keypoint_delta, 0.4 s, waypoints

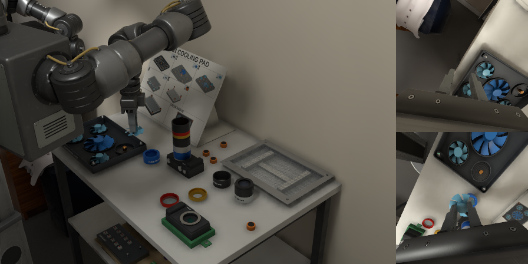R -230 777 1391, 0 100 -1, 3 1 100, 24. L -472 817 1680, 0 100 0, 84 0 -55, 35. Base. Camera 929, -1 50 87, 100 3 0

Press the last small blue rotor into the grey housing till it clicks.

R450546581498499525497499477 L501500500499499499499499499 B500500500
